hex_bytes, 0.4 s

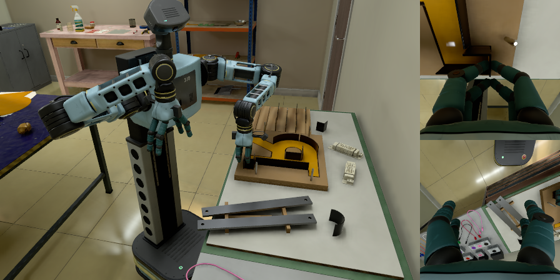R -135 468 814, 0 100 0, 63 0 77, 112, tips 19 -66 131, 19 66 131, -19 66 131, -19 -66 131. L 115 709 1059, 0 100 0, -25 0 -97, 0, tips 19 6 131, 19 -7 130, -19 -5 130, -19 6 130. Base. Camera 794, -2 50 86, 100 3 0

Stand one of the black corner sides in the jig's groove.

8057FE7FE800800800000800800800800800800800800800800800800801807824800800800FFF800800800800800800800800800800800800800800800
